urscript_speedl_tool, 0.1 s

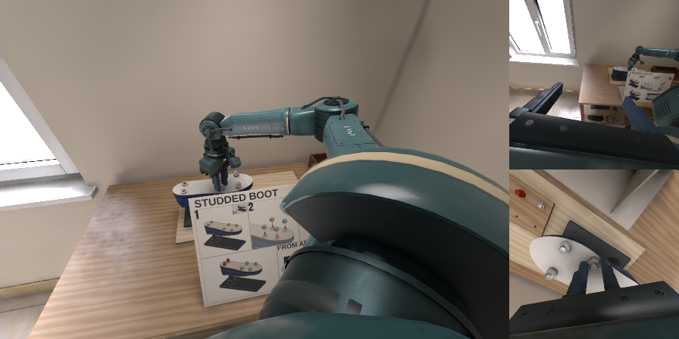R -110 454 502, -1 100 -1, -55 -1 -84, 24. L -374 32 -199, -15 45 88, 99 13 11, 110. Base. Head -54 38. Camera 632, 0 62 79, 100 0 0

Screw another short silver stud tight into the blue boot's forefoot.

speedl(in_tool([0.000, 0.000, 0.000, 0.00, 0.00, -0.02]), a=5) # right
rq_move(229) # right
speedl(in_tool([0.000, 0.000, 0.000, 0.00, 0.00, 0.00]), a=5) # left
rq_move(0) # left
set_base([0.000, 0.000, 0.00])
set_head([0.00, 0.00])
